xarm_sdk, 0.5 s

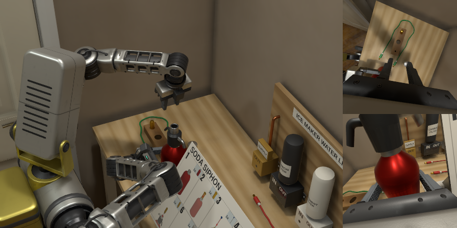R 477 128 127, 97 -6 -24, -6 -100 0, 92. L 532 262 250, 3 30 -95, 100 3 4, 38. Base. Camera -150 -1076 1450, 35 69 -64, 89 -46 -1
right.set_servo_cartesian([477.3, 128.0, 126.9, 179.8, -76.1, -3.4])
right.set_gripper_position(708)
left.set_servo_cartesian([531.7, 262.1, 250.2, 177.4, -17.3, 92.7])
left.set_gripper_position(291)
base.move(0.0, 0.0, 0.0)

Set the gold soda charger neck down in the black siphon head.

right.set_servo_cartesian([477.7, 127.7, 127.1, 179.9, -76.1, -3.5])
right.set_gripper_position(628)
left.set_servo_cartesian([546.4, 368.1, 157.4, 177.7, -22.9, 112.0])
